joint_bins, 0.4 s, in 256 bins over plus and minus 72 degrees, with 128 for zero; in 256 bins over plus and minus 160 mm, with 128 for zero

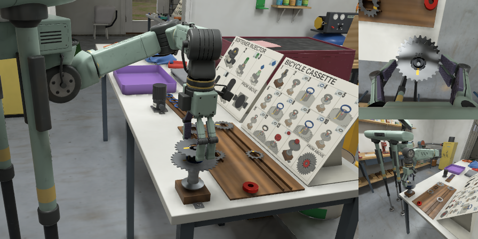R joints 11 106 77 114 -110 -95 77, 368 -401 938, 0 1 -100, -41 -91 -1, 99. Torso joints 618. Base. Camera -237 -908 1322, 68 63 -37, 70 -72 5

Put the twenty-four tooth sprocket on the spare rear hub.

129 128 129 128 129 128 128 189 128 128 128 128
